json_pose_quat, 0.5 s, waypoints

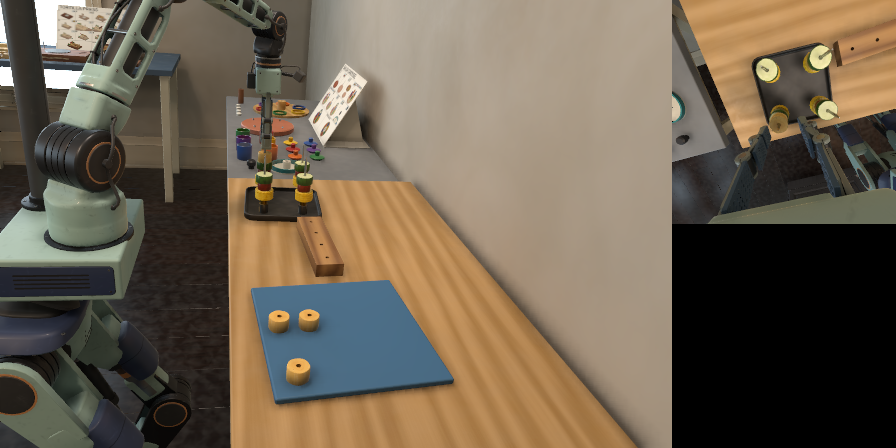R 372 435 178, 1 0 -100, 0 -100 0, 50. Base. Camera 278 -940 578, 20 89 -42, 98 -17 9
{"arm": {"position": [0.372, 0.435, 0.178], "rotation": [0.000, 1.000, -0.002, 0.003], "gripper": 0.050}, "base": [0.000, 0.000, 0.000]}

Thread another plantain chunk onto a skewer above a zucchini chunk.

{"arm": {"position": [0.382, 0.324, 0.208], "rotation": [0.001, 1.000, -0.002, 0.002]}}
